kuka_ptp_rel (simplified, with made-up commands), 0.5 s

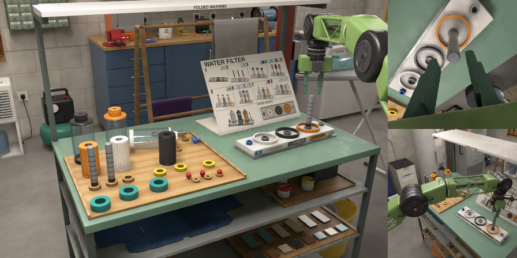R joints 20 59 36 0 85 7, 1070 -376 171, 0 0 -100, -46 -89 0, 37. Torso joints 546. Base. Camera -22 571 592, 85 -37 -38, -40 -92 0

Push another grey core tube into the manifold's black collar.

PTP_REL {A1 -4.73, A2 -4.58, A3 9.81, A4 0.05, A5 -5.11, A6 9.31}
GRIP(37.7)
